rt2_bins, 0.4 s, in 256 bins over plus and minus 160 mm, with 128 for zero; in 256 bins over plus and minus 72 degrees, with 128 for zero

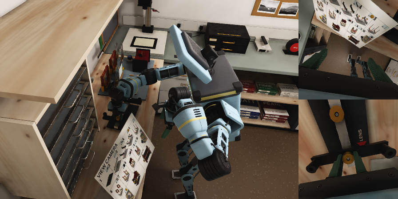R 566 -5 92, 0 0 -100, -96 28 0, 28. L 317 289 352, 26 0 -97, 0 -100 0, 110. Base. Camera 440 989 1175, -5 -73 -68, -100 4 3

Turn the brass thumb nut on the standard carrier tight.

0 128 129 128 128 129 128 155 128 128 128 128 128 128 0 128 128 128
